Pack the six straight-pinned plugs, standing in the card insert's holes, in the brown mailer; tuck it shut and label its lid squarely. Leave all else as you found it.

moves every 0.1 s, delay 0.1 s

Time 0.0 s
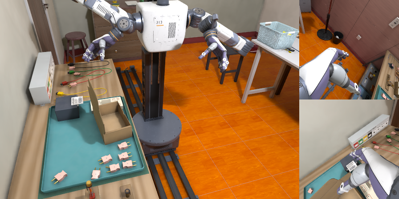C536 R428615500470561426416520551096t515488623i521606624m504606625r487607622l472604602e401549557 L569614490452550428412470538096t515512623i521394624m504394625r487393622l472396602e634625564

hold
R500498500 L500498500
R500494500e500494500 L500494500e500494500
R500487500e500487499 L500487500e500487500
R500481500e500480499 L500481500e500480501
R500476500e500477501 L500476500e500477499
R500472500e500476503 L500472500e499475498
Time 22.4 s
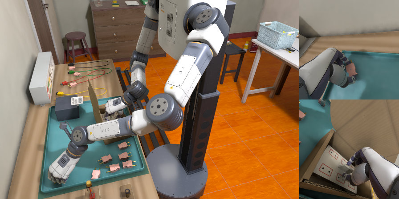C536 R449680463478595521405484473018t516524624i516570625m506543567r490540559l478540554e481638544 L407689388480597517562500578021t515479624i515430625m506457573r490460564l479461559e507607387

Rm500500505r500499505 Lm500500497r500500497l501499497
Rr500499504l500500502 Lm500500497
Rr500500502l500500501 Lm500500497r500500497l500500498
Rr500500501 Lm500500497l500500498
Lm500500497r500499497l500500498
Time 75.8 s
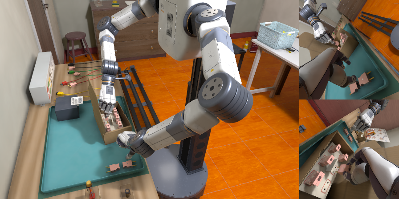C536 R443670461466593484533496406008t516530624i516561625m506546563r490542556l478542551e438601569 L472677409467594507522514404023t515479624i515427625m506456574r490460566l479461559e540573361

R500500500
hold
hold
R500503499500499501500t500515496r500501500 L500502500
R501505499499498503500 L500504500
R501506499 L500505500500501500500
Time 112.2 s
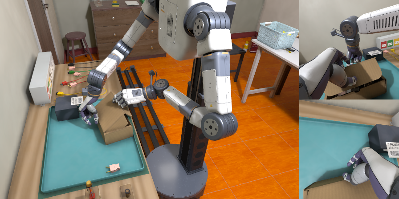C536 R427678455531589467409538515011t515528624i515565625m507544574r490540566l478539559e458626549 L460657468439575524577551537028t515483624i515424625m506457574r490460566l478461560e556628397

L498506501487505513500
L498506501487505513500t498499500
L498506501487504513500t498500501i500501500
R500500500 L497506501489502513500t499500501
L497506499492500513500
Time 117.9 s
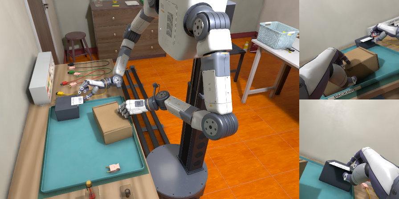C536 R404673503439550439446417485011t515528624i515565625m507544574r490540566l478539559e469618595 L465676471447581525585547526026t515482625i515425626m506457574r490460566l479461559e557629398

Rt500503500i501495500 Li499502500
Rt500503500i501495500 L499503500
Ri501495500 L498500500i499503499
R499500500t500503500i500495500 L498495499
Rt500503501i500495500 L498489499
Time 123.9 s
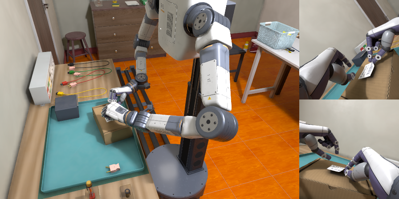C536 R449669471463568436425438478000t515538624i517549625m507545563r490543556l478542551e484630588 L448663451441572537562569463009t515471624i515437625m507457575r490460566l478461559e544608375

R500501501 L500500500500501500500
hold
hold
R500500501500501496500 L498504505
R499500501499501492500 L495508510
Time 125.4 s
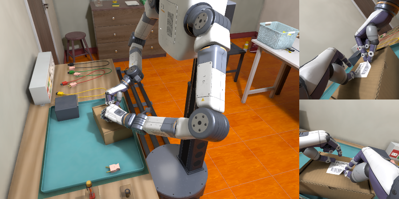C536 R448671472488583446408470474000t515536624i517549625m507545563r490543556l478542551e476627587 L446670456441572537561569461005t516466623i515437625m507457575r490460566l478461559e540612379

R497501499509500482500t500490500i499508499m500500506r500498507l501498506 Lt499508502
R499501499509500482500t501492501i500501500m500500502r500500504l501500503 Lt499509502
R499501499509500481500t500493501m500500502r500500502l500500503 Lt499511502
R500502500509499481500t501505500i501496499m499499504r500499503l500499503
R501503499508499483500t502514497i502490496m500499501r500499500l501500500 Lt497512503
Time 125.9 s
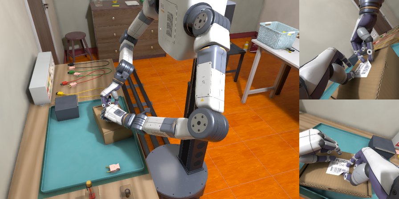C536 R447671471515590458404504473010t514528624i516561625m507544569r490541562l478540557e464623582 L445670456441572537561569461004t517466623i515437625m507457575r490460566l478461559e540612379

R503504500507500485500t502516497i502489496m500500498r500500498l501500498 Lt497513503
R501503500t501508498i500496498m500500498r500501499l501500498 Lt497514503
R501502500501500498500t499494501i498509502m500500502r500500502l500500501
R503501501500500501500t499487502i498514503m500500502r500500504 Lt497515502
R504501502499500502500t499486502i498515503m500500502r500499503l500500502 Lt496516502
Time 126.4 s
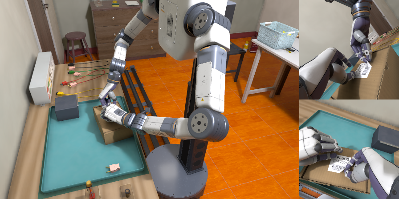C536 R449672472533588466407524473000t515538622i517555623m506544570r490541563l479539557e459621579 L445670456441572537561570462005t516467624i515437625m507457575r490460566l478461559e540612379

R503501501i498517503m500500502r500500502l500500502
R501500501t500495501i498517502 Lt496517502
R499497500500500501500i498517502m500500502e497498501
R498493500500500502500i498516501e496497501 L500504498t497518502
R498490500499501503500
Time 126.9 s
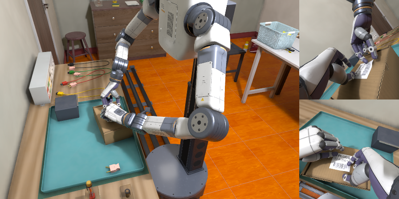C536 R451670472531589465406522472017t514524625i515569625m507544574r490540566l478539559e459621580 L445669456441572537561570462006t515468624i515437625m507457575r490460566l478461559e540613379

R499489500498501504500i499500500 L500503498t496518502
R500492500i501493500 L501504498t496518502
Ri501491500 Lt496518502
hold
Lt496518502
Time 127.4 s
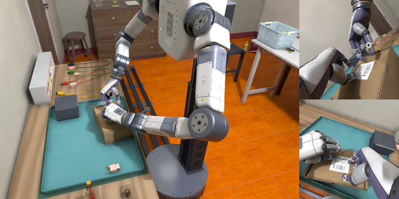C536 R450667473526589464405517473019t515523625i515572626m507544574r490540566l478539559e459620581 L445669456441572537561570462008t515470624i515437625m507457575r490460566l478461559e540613379

hold
hold
hold
R499501498 Lt496518502
hold
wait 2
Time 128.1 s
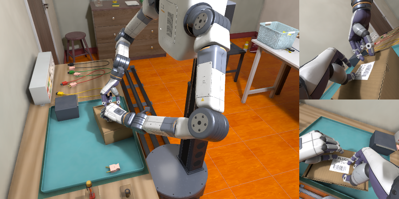C536 R450667472526589464405517473018t515523625i515570625m507544574r490540566l478539559e459620580 L445669456441572537560570462009t515470625i515437625m507457575r490460566l478461559e540613379

R499502508 L503506499499501500500
R499505517 L506506501499502500500
R499507525 L512506504
R498507528 L519506507t498519501
R498507526 L524506510t501519501
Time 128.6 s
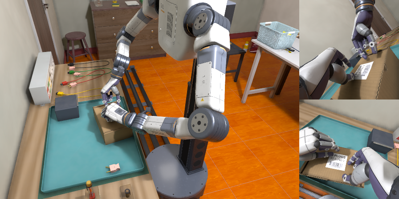C536 R450668478526589464405517473018t515523625i515570625m507544574r490540566l478539559e461618586 L447669457441571538559570461009t511470625i515437625m507457575r490460566l478461559e540612379

R499506521 L525506512t503519501
R500507512e501492511 L513507518t505518501
R499508505e500496504 L498507523t506517502
R499507501 L485506515t508516502
L478506501t509515502
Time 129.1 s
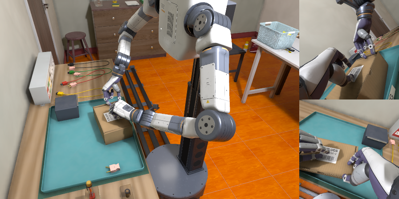C536 R450671486526589463405516473018t515523625i515569625m507544574r490540566l478539559e463614594 L453669464441571538559570460012t509473624i515437625m507457575r490460566l478461559e546616382

L474506491t507514502
L473506491t502513502
L476506503t497512502
Ri499502501 L483506517t496512502
L499506521t494512502
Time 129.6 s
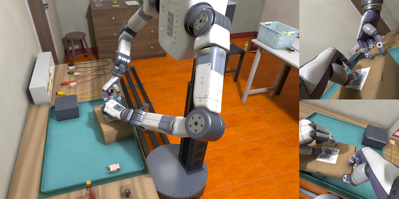C536 R450671486525589463405516473017t515523625i516568625m507544574r490540566l478539559e463614594 L442669465442572538560570460012t522473624i515436625m507457575r490460566l478461559e537618385

L514507518t493511502
Ri498504501 L523507515t495510502
L524506513e519507506
L518506509e514505504
Ri498505501 L510505506t502513502e507503503
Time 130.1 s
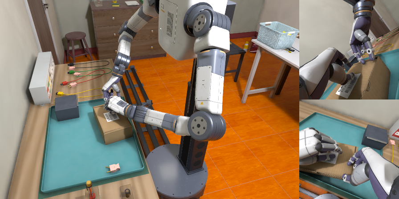C536 R450671486525589463405516473017t515524625i515568625m507544574r490540566l478539559e463614594 L448669471441571538559570460008t512470624i515436625m507457575r490460566l478461559e543622388

R500506501i498505500 Lt503514502e502502501
Lt505514502
Ri498506500 L501505501
Lt506514502
Lt507514502
R500502501 L501501501t507515502
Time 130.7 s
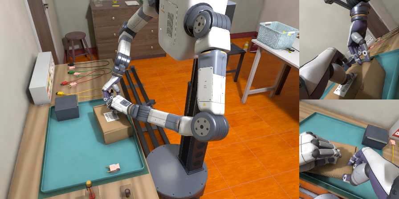C536 R450671486526589463405516473017t515524625i515568625m507544574r490540566l478539559e463614594 L450669473441571538559570460008t512469624i515436625m507457575r490460566l478461559e545623389

R500494501i498506501 L501493501t507515501
R499484505t500488499i499519500 L503484498t506526499i500488500
R499475511t500488500i500516500 L508476493t503525498i500487500e518494494
R499471520i501507500 L516471486t498507499e521485486
R499470529i501498500 L523470481t495493500
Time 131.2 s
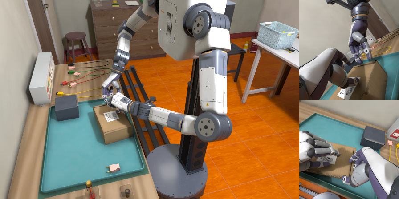C536 R449666488526589463405517473033t515516624i514584625m507544574r490540566l478539559e462612597 L451664471442572538560569460035t520492625i515428625m507457575r490460566l478461559e549622388

R498473535i501496500 L526472477t496488500
R498476537 L527476475t498491500
R498482533 L523481479
R499488524 L518488484
R499494515 L510493490
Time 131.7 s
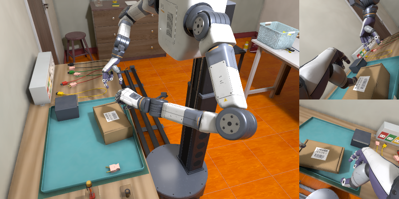C536 R449652505526589464405517473037t515512625i515583625m507544574r490540566l478539559e464595612 L464651460442572538560569460029t516484624i515424625m507457575r490460566l478461559e561608377

hold
L500500499
hold
hold
hold
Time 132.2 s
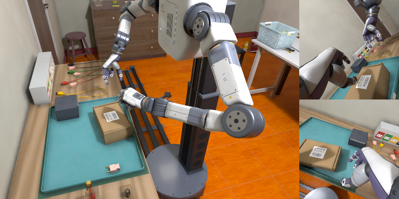C536 R449651509526589464405517473037t515512625i515583625m507544574r490540566l478539559e466591616 L466649458442572538560570460028t515483624i515424625m507457575r490460566l478461559e563604374

hold
hold
R500500501
hold
hold
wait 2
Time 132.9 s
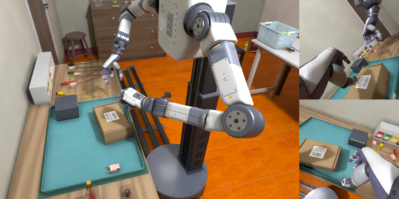C536 R449651509526589464405517473037t515512625i515583625m507544574r490540566l478539559e466590616 L466649458442572538560570460028t515483624i515424625m507457575r490460566l478461559e563604374

hold
hold
hold
hold
hold
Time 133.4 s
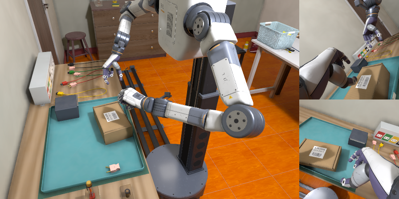C536 R449651509526589464405517473037t515512625i515583625m507544574r490540566l478539559e466590616 L466649458442572538560570460028t515483624i515424625m507457575r490460566l478461559e563604374

done
